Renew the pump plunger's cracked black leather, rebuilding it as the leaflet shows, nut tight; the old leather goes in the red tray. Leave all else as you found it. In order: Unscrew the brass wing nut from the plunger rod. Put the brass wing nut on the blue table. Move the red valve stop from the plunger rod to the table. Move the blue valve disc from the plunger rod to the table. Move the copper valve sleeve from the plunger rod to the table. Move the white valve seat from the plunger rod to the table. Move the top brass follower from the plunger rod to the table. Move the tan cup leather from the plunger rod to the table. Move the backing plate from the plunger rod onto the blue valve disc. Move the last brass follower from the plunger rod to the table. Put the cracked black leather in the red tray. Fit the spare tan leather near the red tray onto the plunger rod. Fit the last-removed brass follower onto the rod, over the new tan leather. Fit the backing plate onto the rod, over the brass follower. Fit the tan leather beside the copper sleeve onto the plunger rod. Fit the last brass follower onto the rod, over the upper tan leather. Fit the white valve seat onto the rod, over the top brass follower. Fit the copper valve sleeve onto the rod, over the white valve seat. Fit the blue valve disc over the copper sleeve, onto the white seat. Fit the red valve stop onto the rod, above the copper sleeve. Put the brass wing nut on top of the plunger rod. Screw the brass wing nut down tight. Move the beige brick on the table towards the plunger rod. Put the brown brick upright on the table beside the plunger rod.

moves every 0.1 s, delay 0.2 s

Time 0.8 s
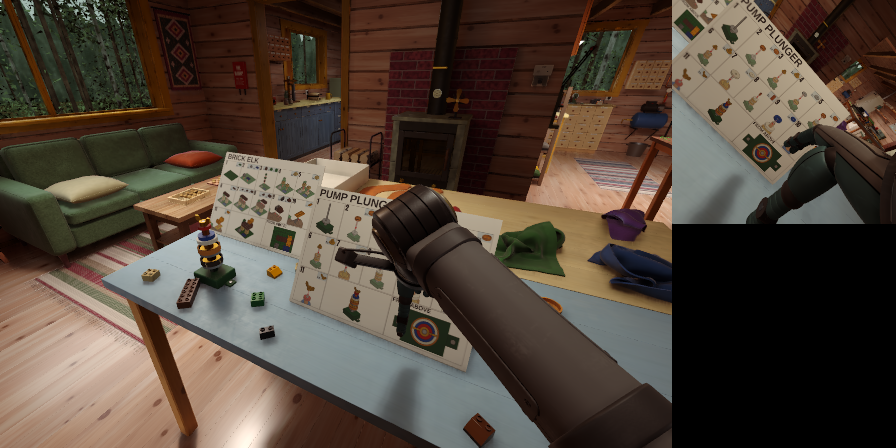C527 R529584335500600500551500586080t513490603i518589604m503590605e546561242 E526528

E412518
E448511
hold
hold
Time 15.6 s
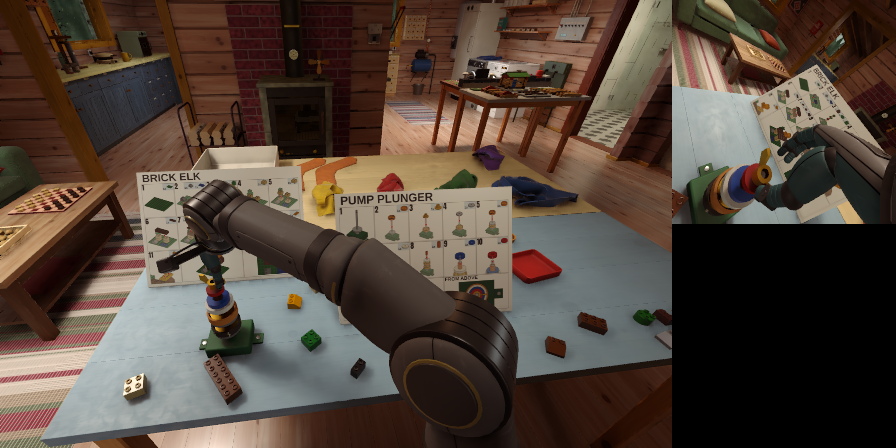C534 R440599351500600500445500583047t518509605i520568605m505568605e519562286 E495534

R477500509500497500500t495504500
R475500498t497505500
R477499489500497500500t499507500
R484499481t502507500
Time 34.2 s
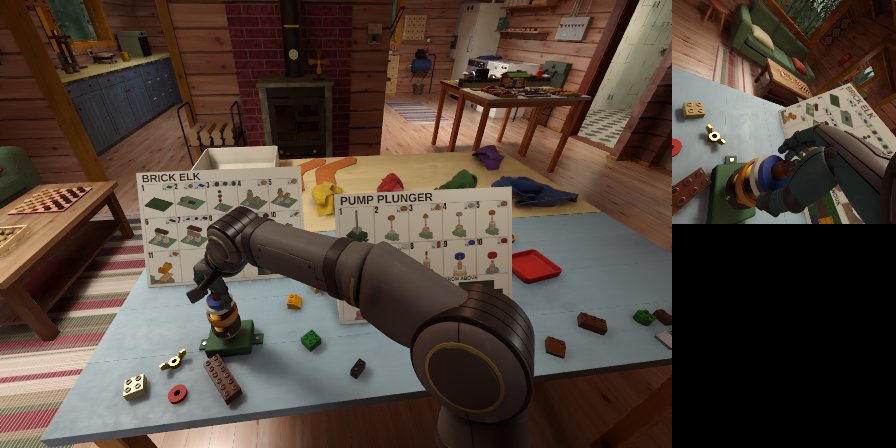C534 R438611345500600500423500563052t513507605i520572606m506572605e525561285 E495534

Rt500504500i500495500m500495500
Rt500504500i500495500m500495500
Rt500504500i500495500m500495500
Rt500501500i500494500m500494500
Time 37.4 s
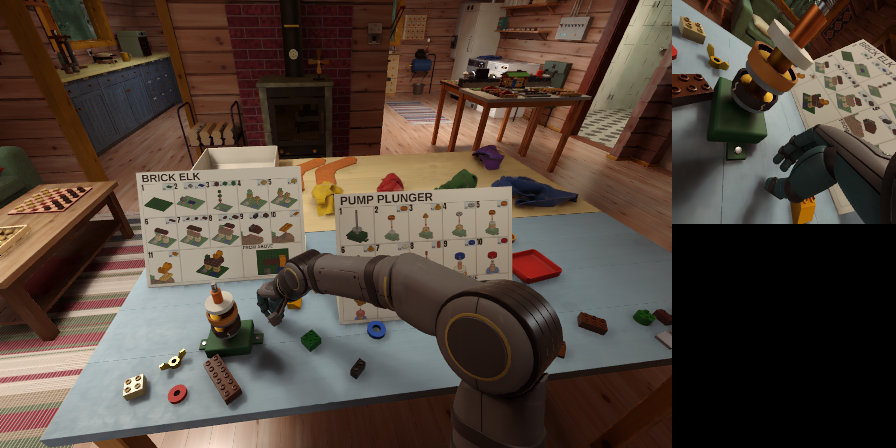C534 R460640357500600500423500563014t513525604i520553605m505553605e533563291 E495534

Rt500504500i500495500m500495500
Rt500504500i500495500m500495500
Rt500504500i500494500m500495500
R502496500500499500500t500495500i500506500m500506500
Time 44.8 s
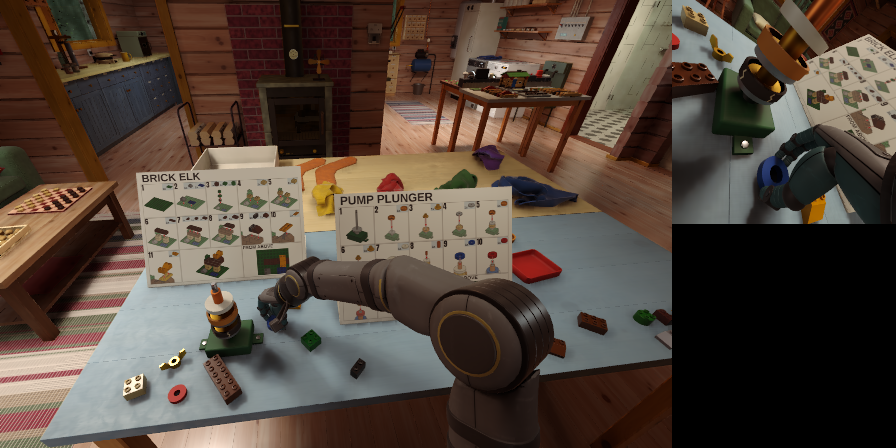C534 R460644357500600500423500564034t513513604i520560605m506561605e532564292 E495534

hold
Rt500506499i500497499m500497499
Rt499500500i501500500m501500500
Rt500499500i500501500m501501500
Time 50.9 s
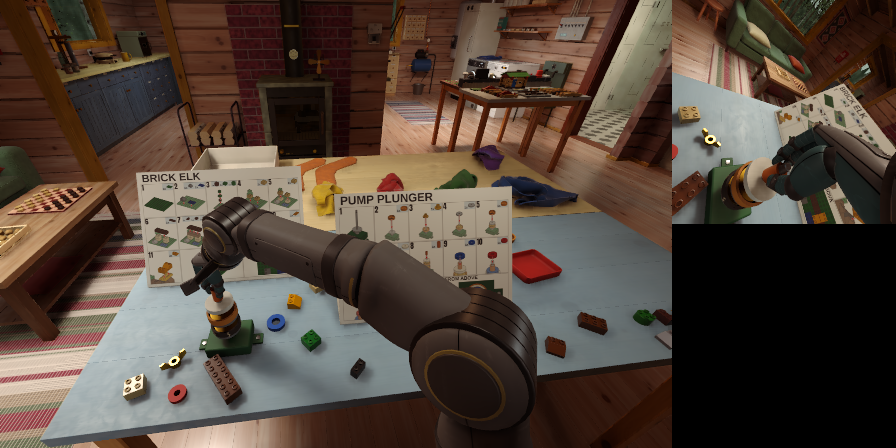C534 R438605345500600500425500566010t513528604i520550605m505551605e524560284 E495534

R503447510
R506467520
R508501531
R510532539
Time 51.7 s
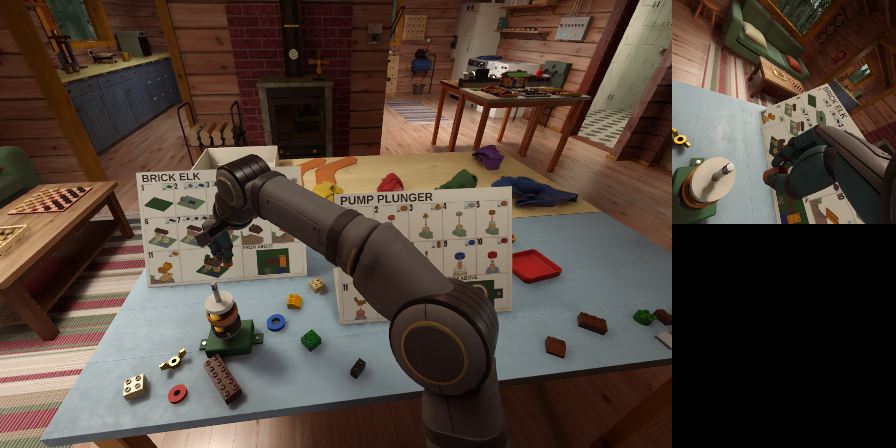C534 R442598359500600500424500566008t514529604i520548605m505552606e522565292 E495534

R511557543
R511558541
R510559538e501529529
R508556529
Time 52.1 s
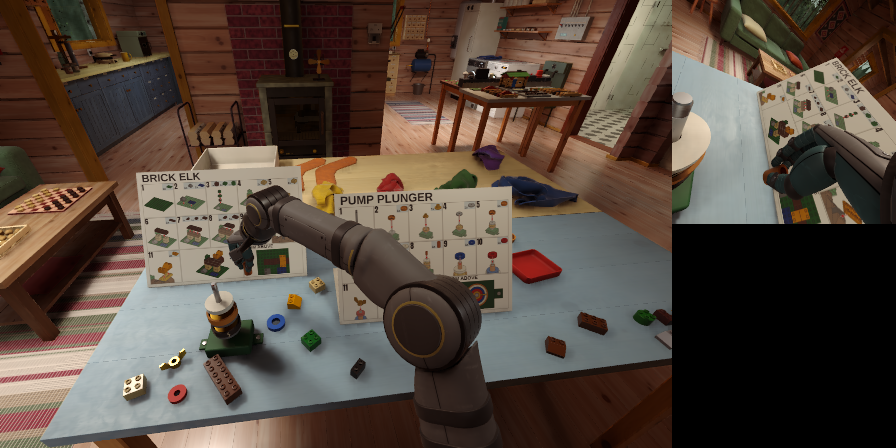C534 R445617373500600500425500566008t514529604i520548605m506552606e522571301 E495534

R506549519
R503538510
R502527504
R501517501
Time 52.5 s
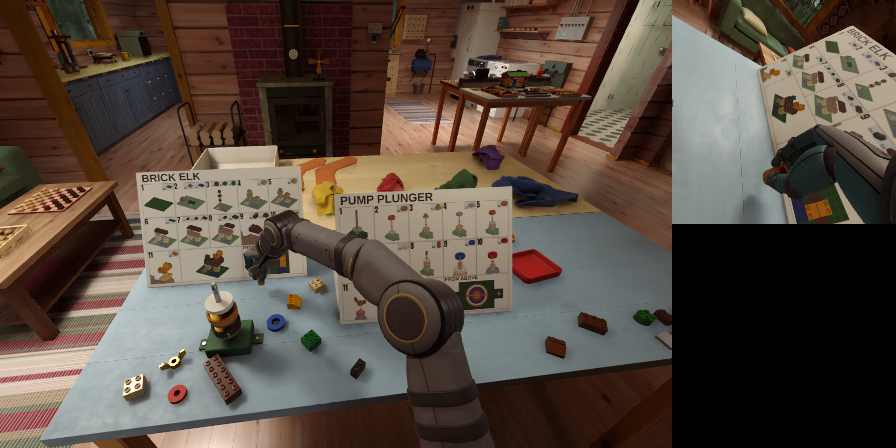C534 R447635382500600500424500566008t514529604i520548605m506552606e522580309 E495534

hold
Rt498509498m499491496
hold
hold
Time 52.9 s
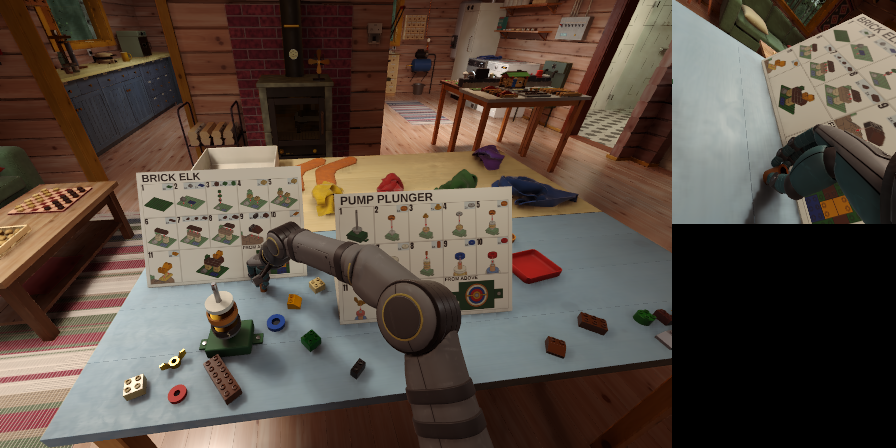C534 R448641383500600500424500566008t514529604i520548605m506552606e522582311 E495534

Rt499505498m500496498
Rt500500499i500501500m501500500
Rt500499499m501501500
Rt500499500i500502500m500502500
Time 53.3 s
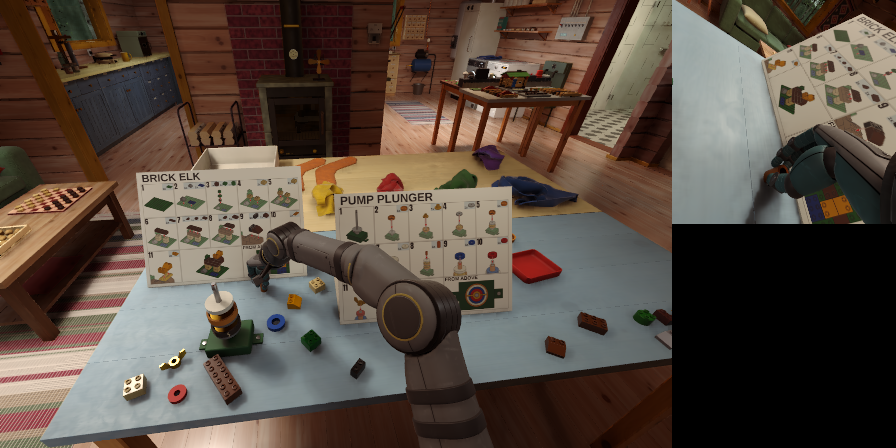C534 R448641383500600500425500566009t514529605i520548605m505552606e522582311 E495534

Rt500498500i500503500m500502500
Rt500497500i500504500m500503500
Rt500492500i500510500m500508499
Rm500507499
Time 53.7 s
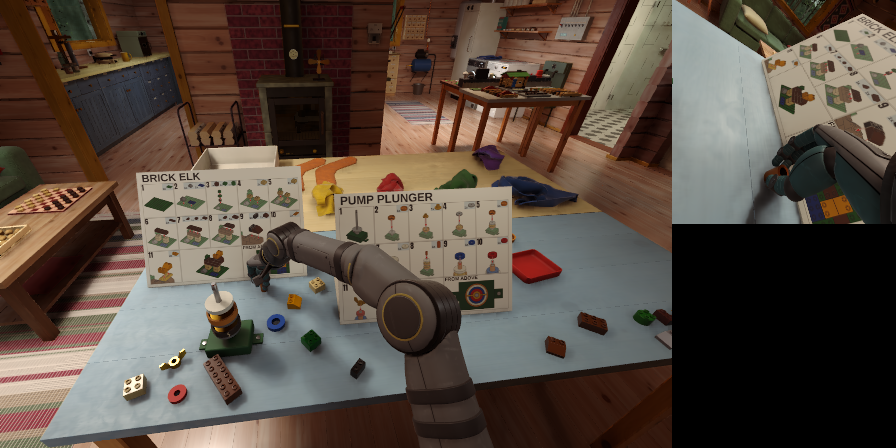C534 R448641383500600500425500566013t514526604i520550605m505554606e522582311 E495534

Rt499494500m500504499
Ri500503501m500501500
hold
hold
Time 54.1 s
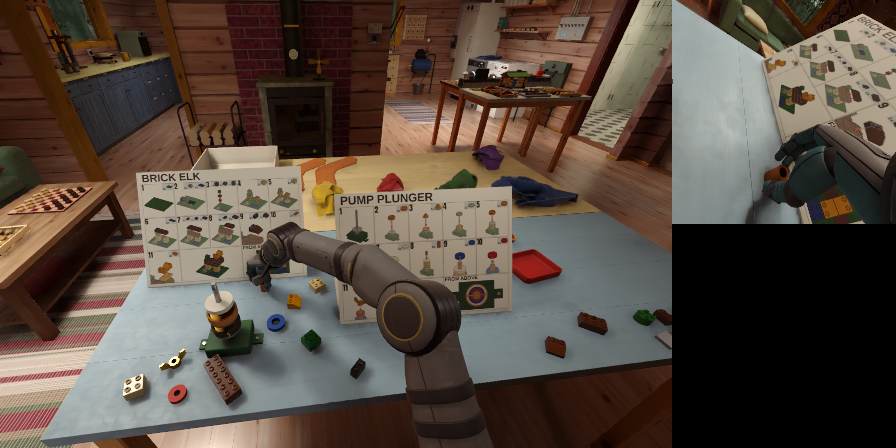C534 R448641383500600500425500566028t513519604i520560605m505561605e522582311 E495534

R501494500t500494500i500506500m500505500
R501485500t500489500i500511500m500511500
R500469497500501500500t500484500i500516500m500516500
R499452493500502500500m500512500
R496442483500502500500
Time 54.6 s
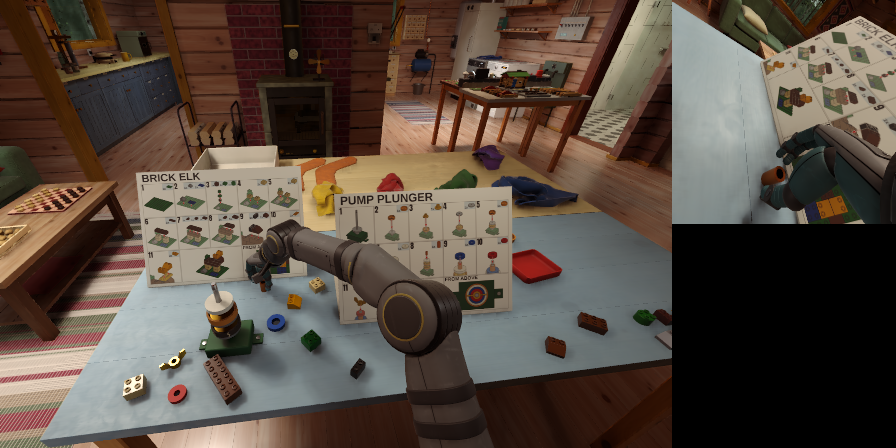C534 R448639383500600500425500566043t513512604i520567606m505568605e522581311 E495534

R494440472500502500500
R491446460500502500500
R489454450499503500500
R487461443
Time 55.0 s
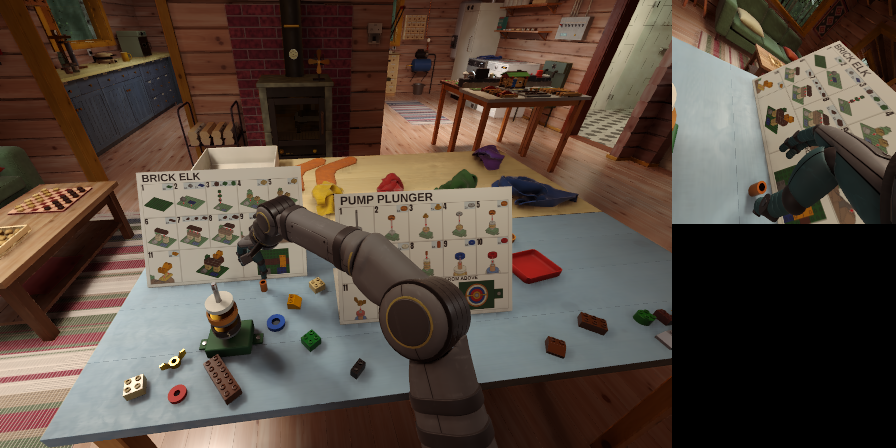C534 R446621377500600501426500567062t513502604i520577606m505577605e522576305 E495534

R487466439499503500500
R487475441
R488488445500502500500
R491502458500502500500
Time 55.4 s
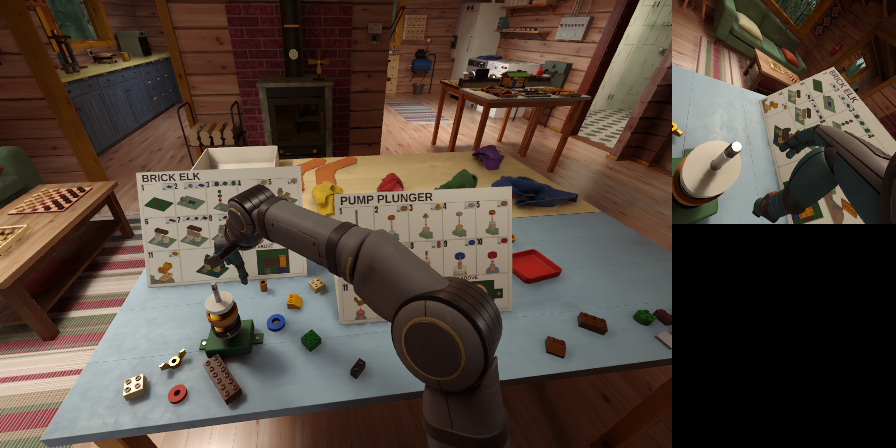C534 R442608358500600500428500570062t513502604i520577606m505577605e523565293 E495534

R495512475
R499514489
hold
R501504500
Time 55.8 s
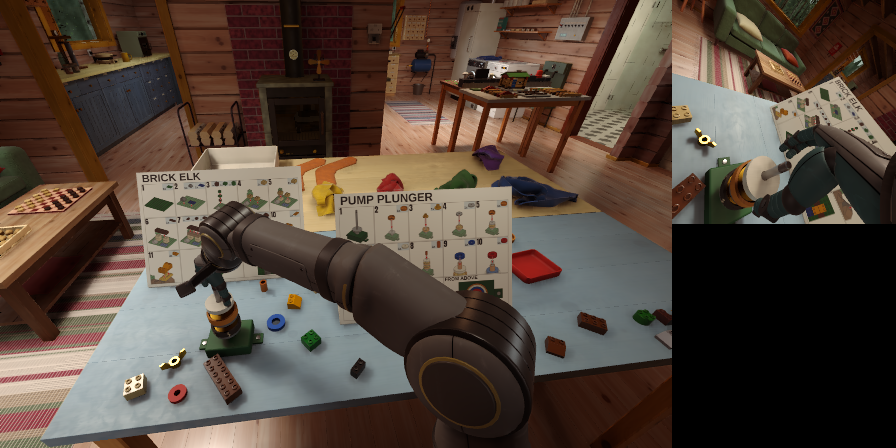C534 R439608345500600501430499571062t513502604i520577606m505577605e523560283 E495534

hold
hold
R500504501
R500509501
R500510501
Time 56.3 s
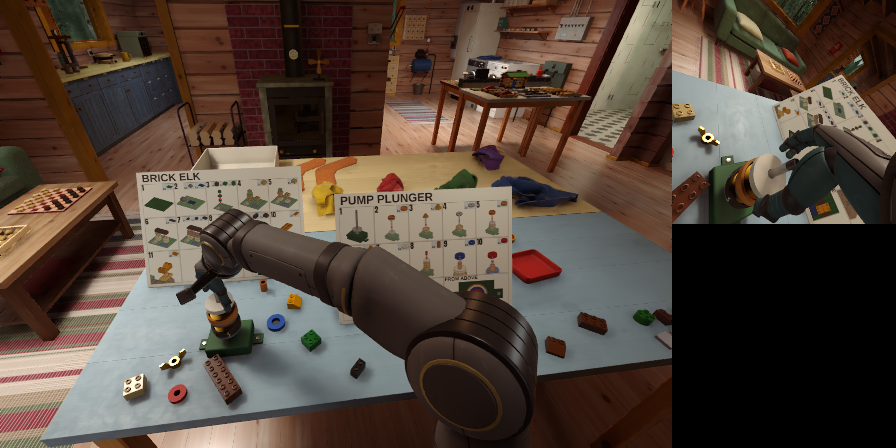C534 R439610345500600500430500571062t513502604i520577606m505577605e523560282 E495534

R501508500
R501504500
hold
hold
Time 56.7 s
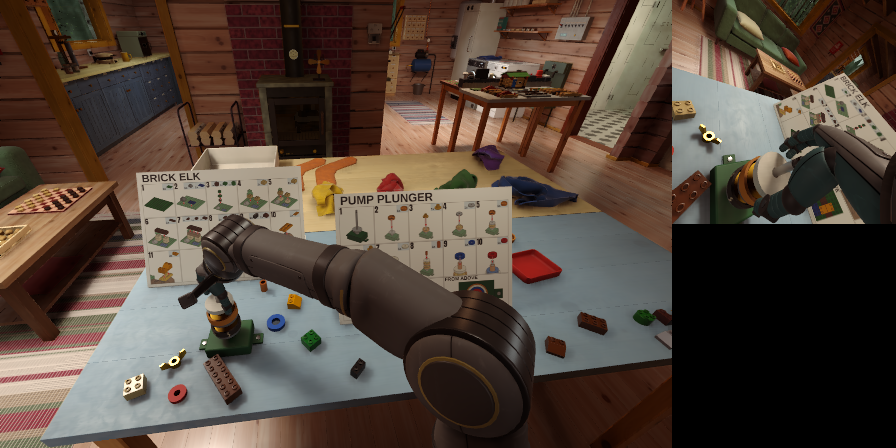C534 R438613345500600500430500571062t513502604i520577606m505577605e523560283 E495534

Rt500504500i500499500m500497500
Rt500507500i500497500m500495500
hold
Rt500506500i500497500m500495500
Rt500505500i500497500m500495500
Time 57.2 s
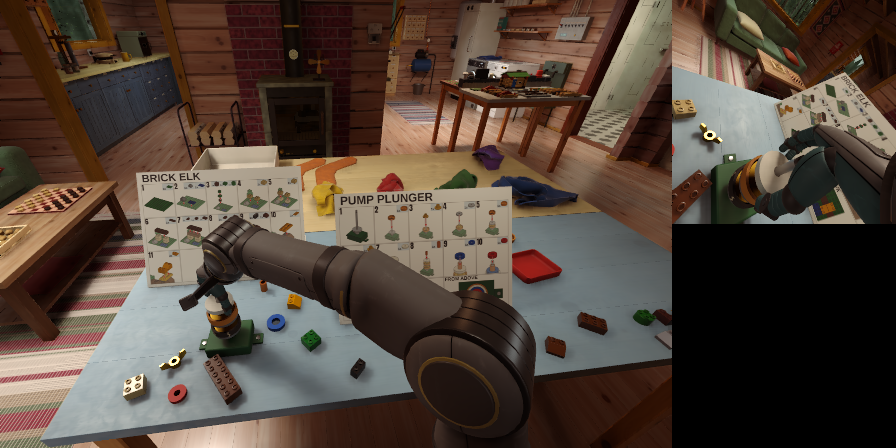C534 R438613345500600500430500571054t513507604i520575606m505573605e523560283 E495534

Rt500505500i500496500m500495500
Rt500505500m500495500
Rt500499500i500496500m500499500
Ri500496500
Ri500496500
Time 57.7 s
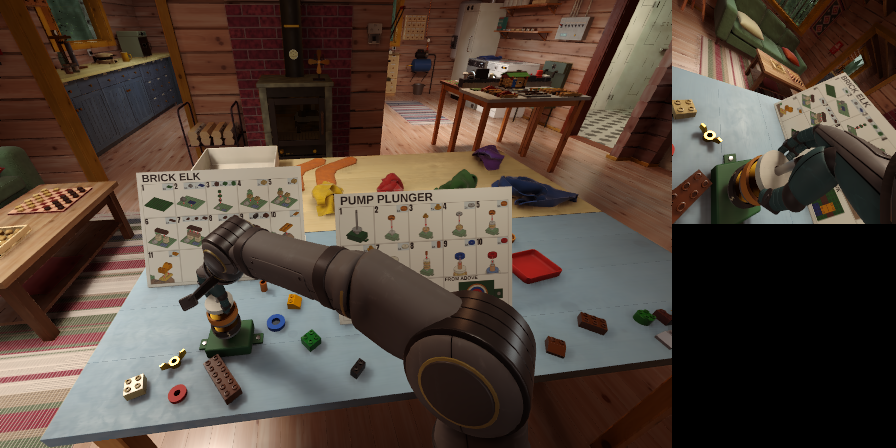C534 R438613345500600500430500571047t513510604i520570606m505569606e523560283 E495534

Rt500504500i500501500m500498500
Rt500510499i500499499m500496499
Rt501514499i499497500m500494499
Rt501512499
R500498501i499494500m500493499
R500489501t500511499e502501503
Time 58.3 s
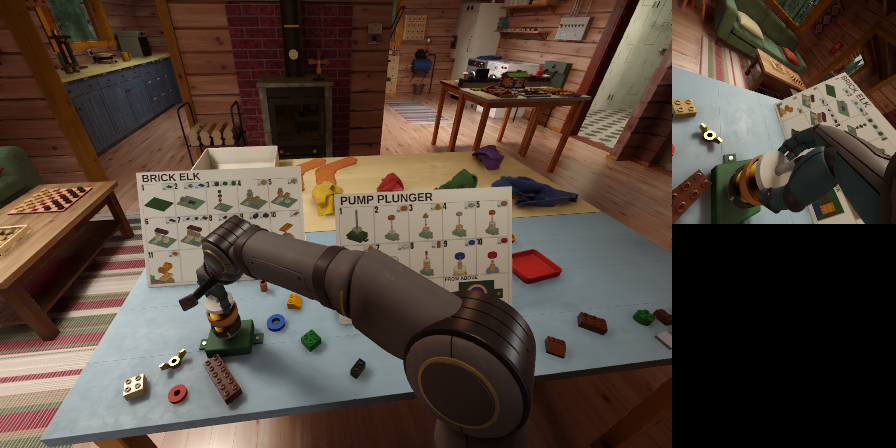C534 R438613345500600500430500571044t513512604i520569605m505568605e523560283 E495534

R501477501
R501461500
R501449500
R499440500
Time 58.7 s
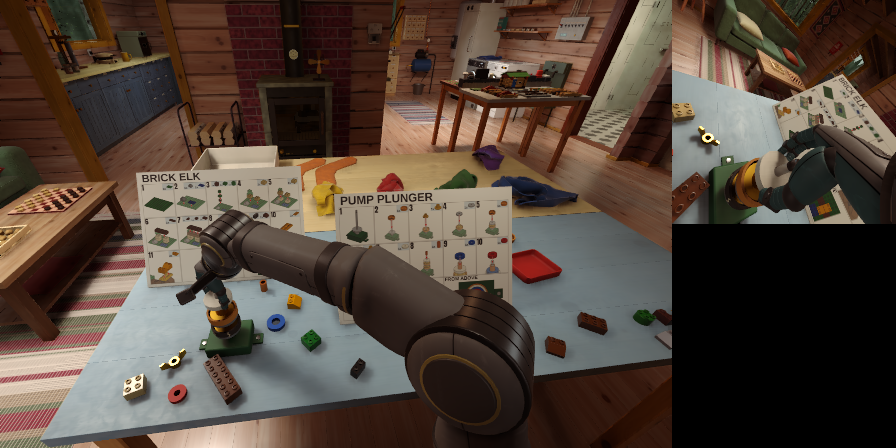C534 R438609345500600500430500571044t513511604i520568606m505567605e523560283 E495534

R494440499
R478458497
R462483495
R451513493
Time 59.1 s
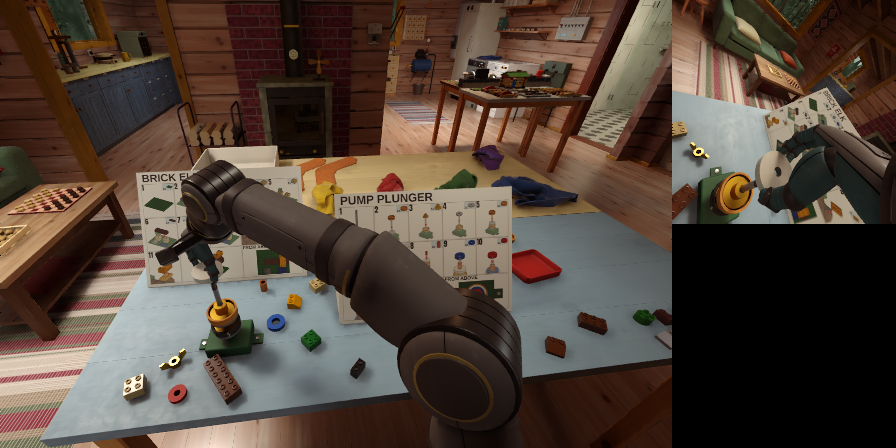C534 R437590345500600500430499571044t513511604i520568606m505567605e522561284 E495534

R448533493
R448544492
R449549492
R450551492
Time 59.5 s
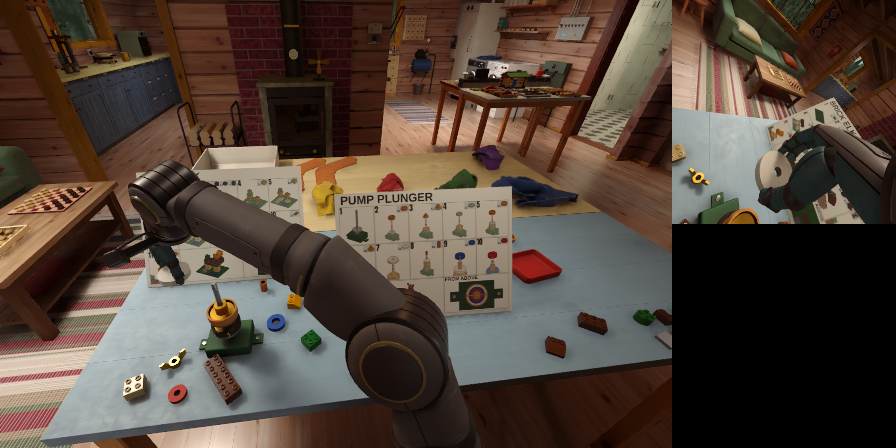C534 R422594343500600500430500571044t513511604i520568606m505567605e511567290 E495534

R452552493
R456555494
R462559494
R470563496
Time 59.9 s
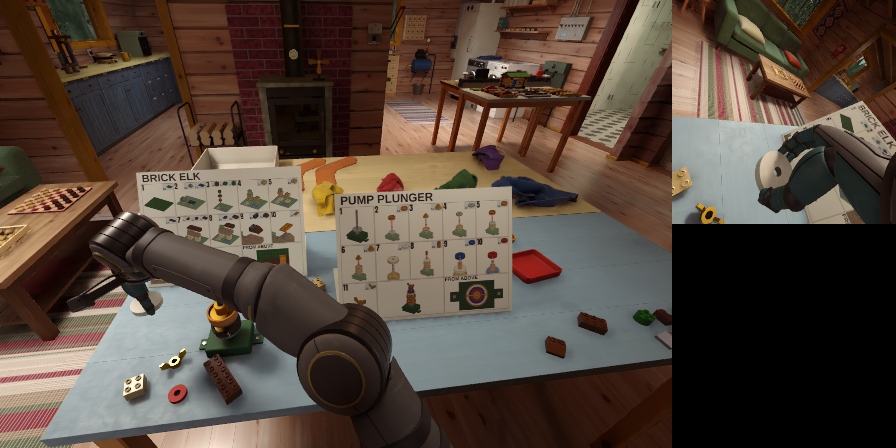C534 R405611340500600500430500571044t513511605i520568606m505567605e498576293 E495534

R478564497
R487557498
R494546499e495513507
R498533500
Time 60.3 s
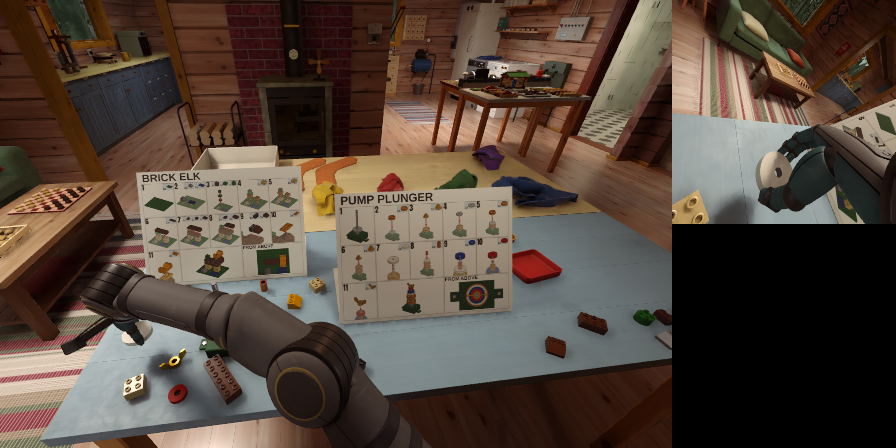C534 R395632339500600500430500571043t513512605i520568606m505567605e489585294 E495534

R500523500
R501512500
hold
R501501500
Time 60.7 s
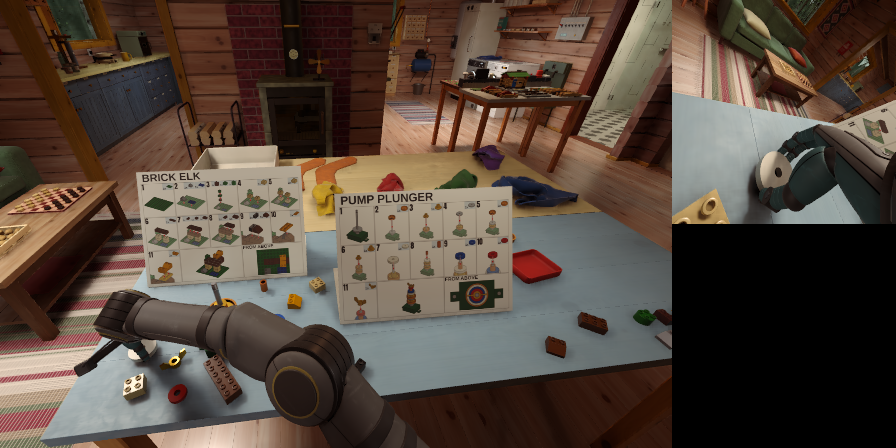C534 R394643338500600500430500571043t513512605i520568606m505567605e488589296 E495534

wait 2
Rt500506500i500498500m500497500
Rt499500500i500499500m500499500
Rt500499500i500501500m500501500
Rt500499500i500502500m500502500
Rt500498500i500503500m500503500
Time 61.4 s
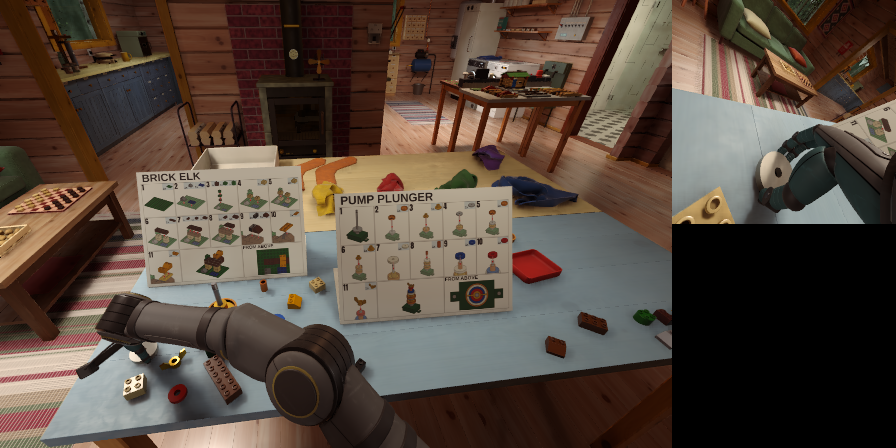C534 R394644338500600500430500571044t513511605i520568606m505568606e488589296 E495534

Rt500497500i500503500m500503500
Rt500492500i500508500m500508500
Ri500506500
hold
hold
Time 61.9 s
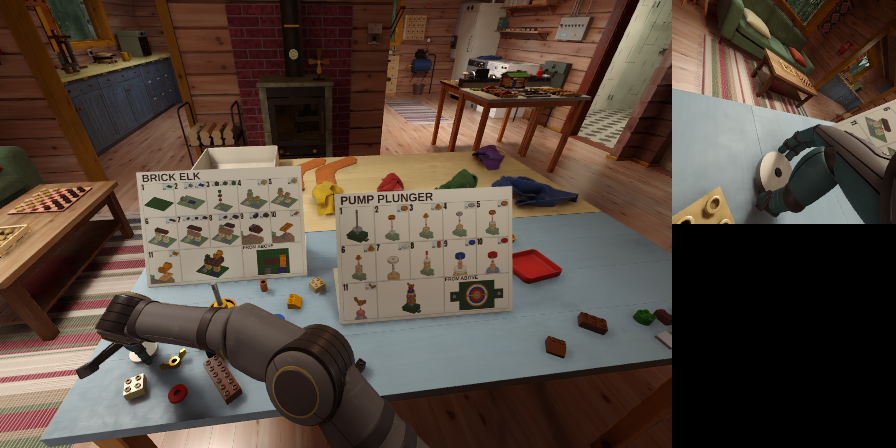C534 R394644338500600500430500571056t513505605i520575606m505574606e488589296 E495534

R501494501499500500500t500506500i500496500m500494500
R501484501t500511500i500490500m500489500
R503469501498499501500t500511500i500490500m500488500
R506452501497498503500t500509500i500490500m500495500
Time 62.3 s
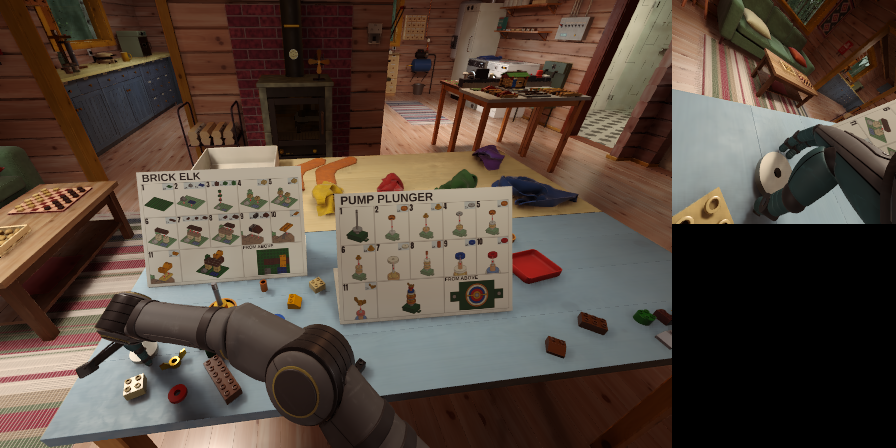C534 R394643338500600500430500571058t513504605i520575606m505575606e488589296 E495534

R512440502496497504500t500503500i500496500m500495500
R518434503496497504500t500503500i500496500
R525434505496497504500t500501499m500496499
R530436505496497504500t500506499i500495499m500495499
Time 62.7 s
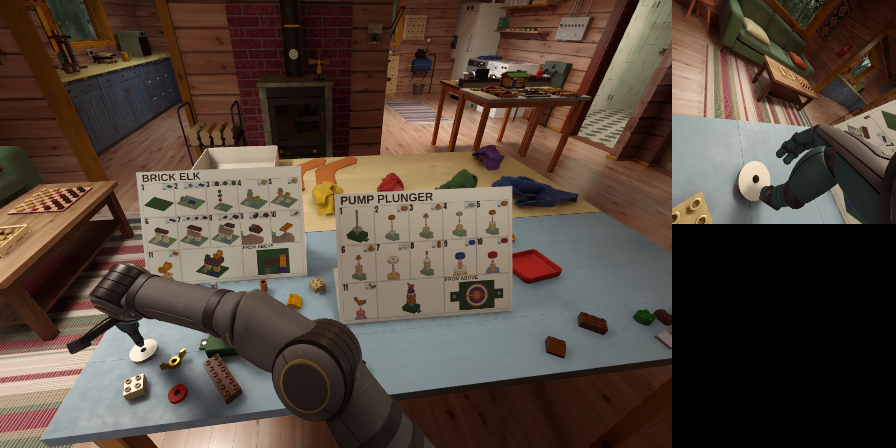C534 R396625339496600496428500569038t513514605i520564606m505565606e492584296 E495534

R535439506495497504500t500501500i500500499m500500499
R538441506495497503500i500501500m500501500
R541442507495497503500
R543443507495497503500
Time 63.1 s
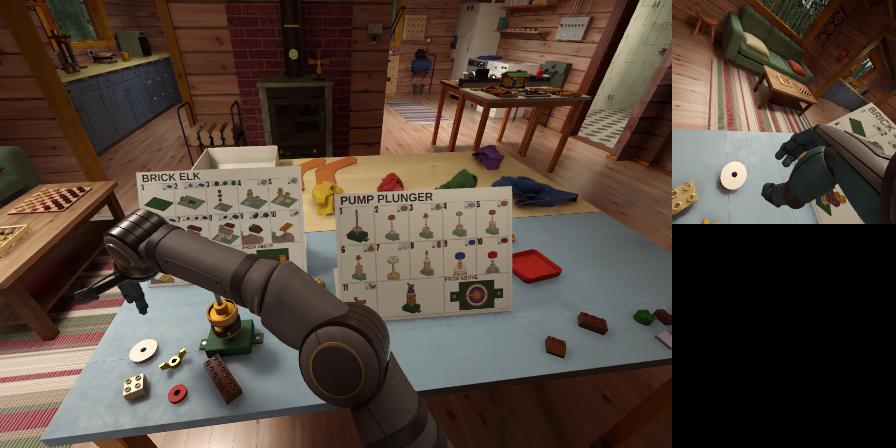C534 R405607340492599492426500567032t513517604i520562605m505562605e498578296 E495534

R547447507495497504500
R551453508495497504500
R553471508496497504500e543482500
R553499508496497504500
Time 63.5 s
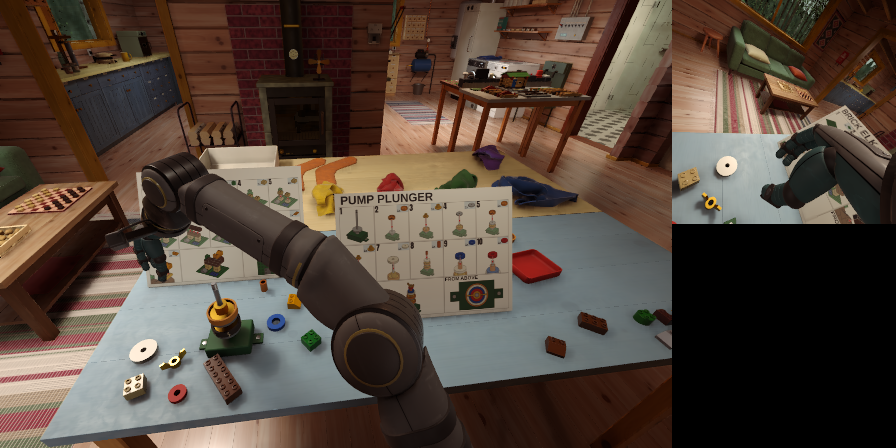C534 R421587343488598485424500564035t513516605i520563606m505563605e510571295 E495534

R545528507496497504500
R533550505495497503500
R520559504495497503500
R511560503495497503500
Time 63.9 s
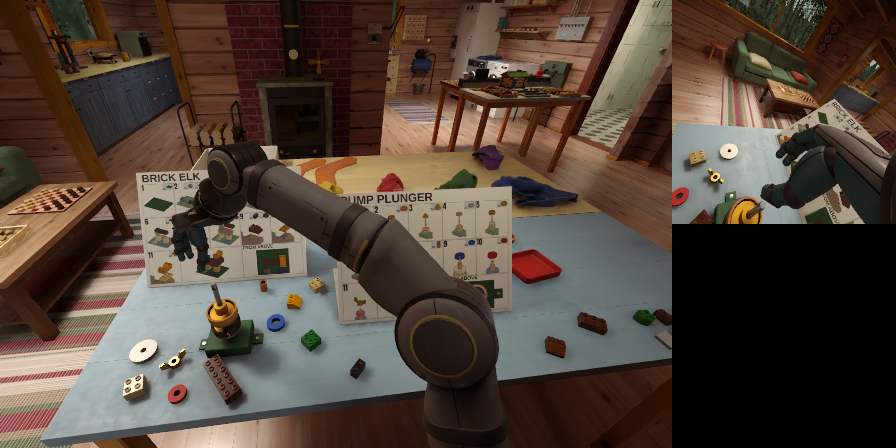C534 R435589344485597481421499562035t513516605i520563606m505563605e523566294 E495534

R506552502496498503500
R503540501
R502526500
hold
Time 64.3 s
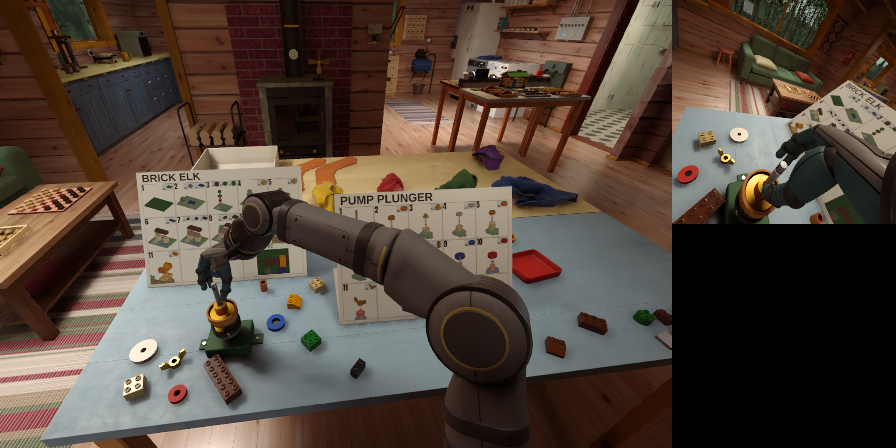C534 R438608345482595476420500560035t513516605i520563606m505563605e531566295 E495534

R501505500
hold
hold
hold
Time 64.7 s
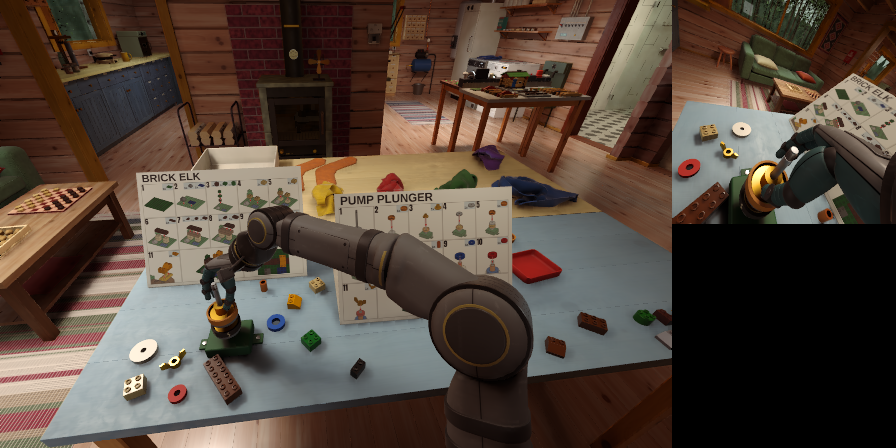C534 R439613345482595475420500559035t513516605i520563606m505563605e532566296 E495534

R501505501500499500500
R501509501
R501510501
R501507500
hold
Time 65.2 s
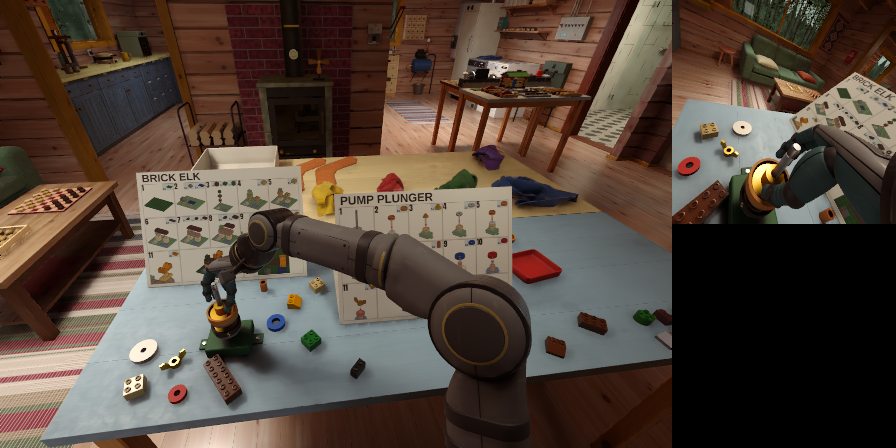C534 R438615345482595475419500559035t513516605i520563606m505563605e532567296 E495534

hold
hold
Rt500503500i500496500m500497500
Rt500505500i500494500m500495500
Rt500505500i500494500
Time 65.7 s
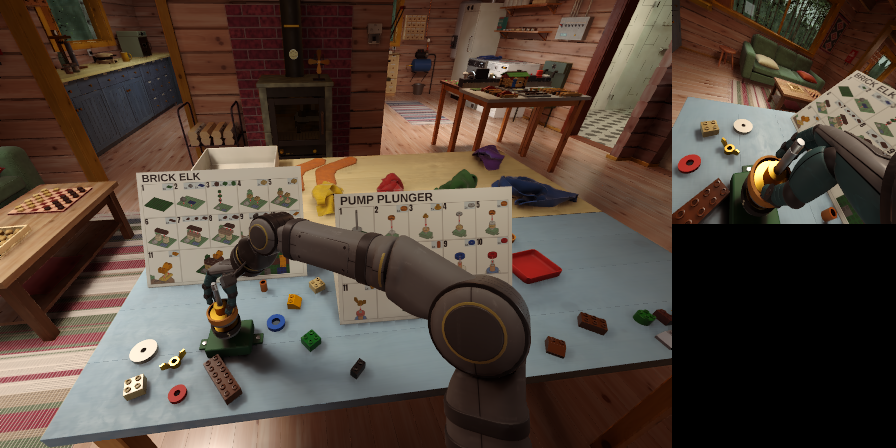C534 R439616345482595475419500559035t513516605i520563606m505563605e533567297 E495534

Rt500505500i500494500m500495500
Rt500505500i500494500m500495500
Rt500505500i500494500m500495500
Rt500505500i500494500m500495500
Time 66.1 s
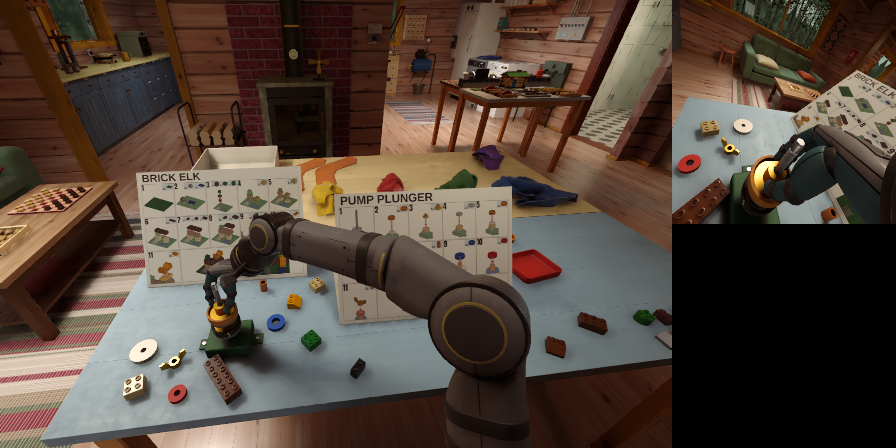C534 R439616345482595475419500559023t513521605i520556606m505557605e533567297 E495534

Rt500499500i500499500m500495500
Rt500504499i499496499m500499500
Rt501509497i499495498m500498498
Rt501514496i499493498m500497498
Rm500496498
R501498500i499493498
R501489500
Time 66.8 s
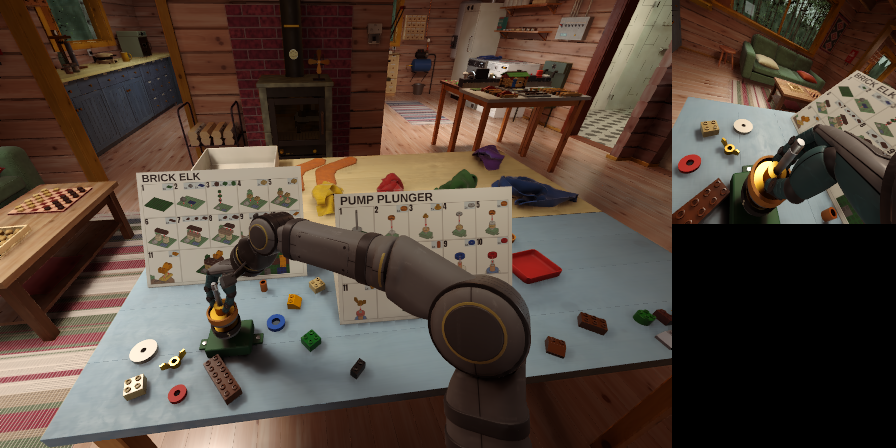C534 R439616345482595475419500559017t513523604i520553606m505554605e533567297 E495534

R501478500
R500463501
R501451500
R501444500
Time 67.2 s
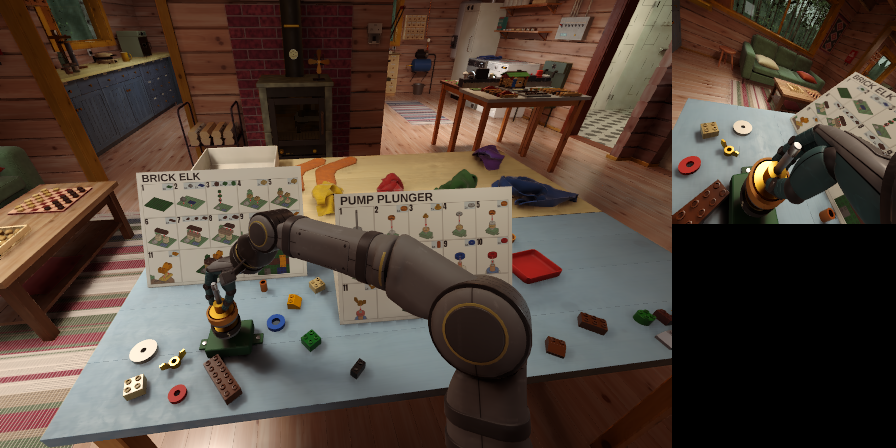C534 R439614345482595475419500559017t512524604i521553606m505554605e533567296 E495534

R502441500
R508441498
R516448496
R526478492e517491486
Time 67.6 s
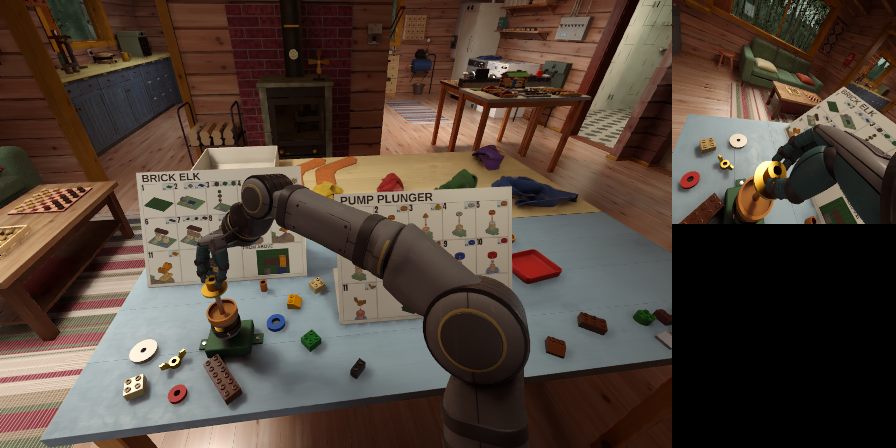C534 R439597345482595475419500559016t512524604i521553606m505554605e530565294 E495534

R534513489e530487477
R538542489
R538555488
R537560489
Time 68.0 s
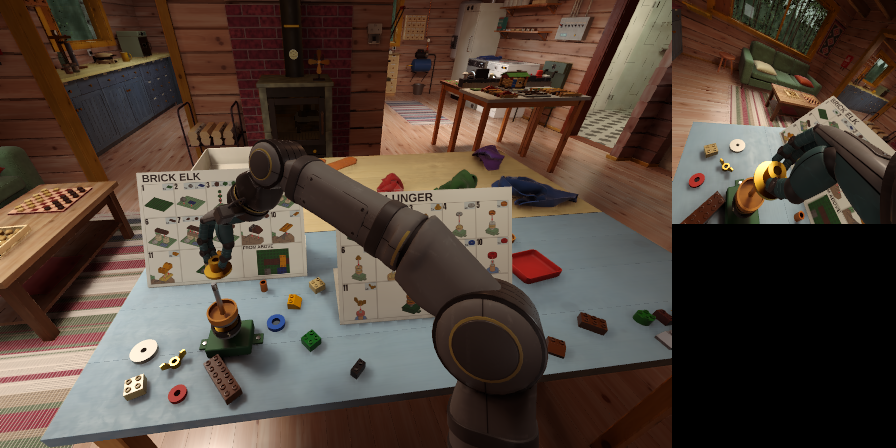C534 R445587343482595476419500559016t512524604i521553606m505554605e533563290 E495534

R537561489t503512497
R536561490
R534561490
R529562492
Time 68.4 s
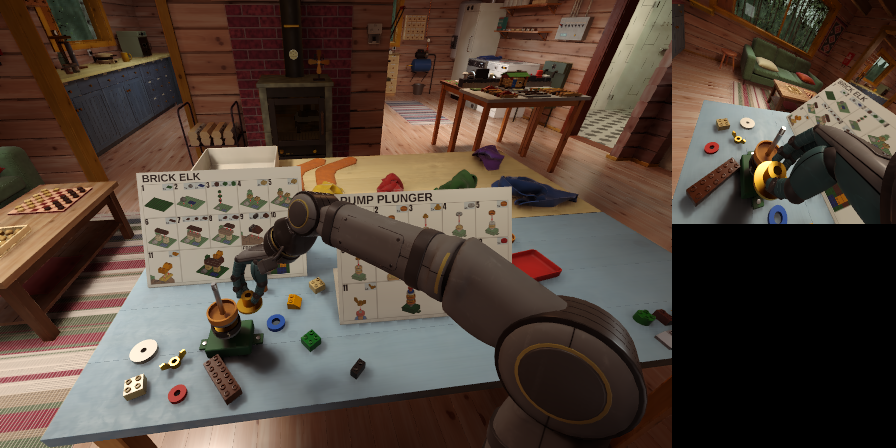C534 R457606339482595475419500559017t512524604i521553606m505554605e543560281 E495534

R523561493
R514554496
R508545497
R503532499
